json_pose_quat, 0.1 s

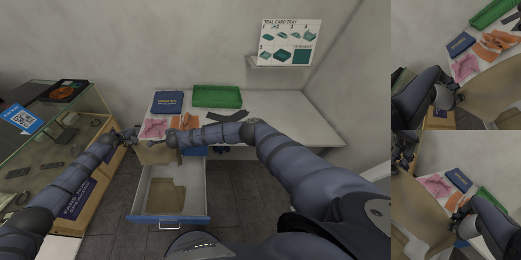R 619 1 579, 14 4 -99, 99 -1 14, 2, tips 19 33 124, 22 51 126, 4 49 124, -12 47 121, -27 49 110. L 672 193 580, 12 -7 -99, -96 25 -14, 3, tips 20 -32 124, 22 -51 126, 7 -49 126, -13 -47 122, -28 -49 109. Base. Head -14 49. Camera 126 -19 1223, 64 -16 -75, -25 -97 0
{"right": {"position": [0.619, 0.001, 0.579], "rotation": [0.037, 0.707, 0.703, 0.063], "gripper": 0.002, "thumb": [0.019, 0.033, 0.124], "index": [0.022, 0.051, 0.126], "middle": [0.004, 0.049, 0.124], "ring": [-0.012, 0.047, 0.121], "little": [-0.027, 0.049, 0.110]}, "left": {"position": [0.672, 0.193, 0.580], "rotation": [0.028, -0.607, 0.791, -0.066], "gripper": 0.003, "thumb": [0.020, -0.032, 0.124], "index": [0.022, -0.051, 0.126], "middle": [0.007, -0.049, 0.126], "ring": [-0.013, -0.047, 0.122], "little": [-0.028, -0.049, 0.109]}, "base": [0.000, 0.000, 0.000], "head": [-0.250, 0.851]}

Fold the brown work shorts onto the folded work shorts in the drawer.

{"right": {"position": [0.618, 0.001, 0.569], "rotation": [0.037, 0.707, 0.703, 0.062], "gripper": 0.000, "thumb": [0.020, 0.070, 0.105], "index": [0.018, 0.026, 0.114], "middle": [0.004, 0.042, 0.120]}, "left": {"position": [0.671, 0.193, 0.570], "rotation": [0.028, -0.608, 0.791, -0.065], "gripper": 0.000, "thumb": [0.020, -0.070, 0.105], "index": [0.018, -0.026, 0.113], "middle": [0.005, -0.037, 0.119]}}
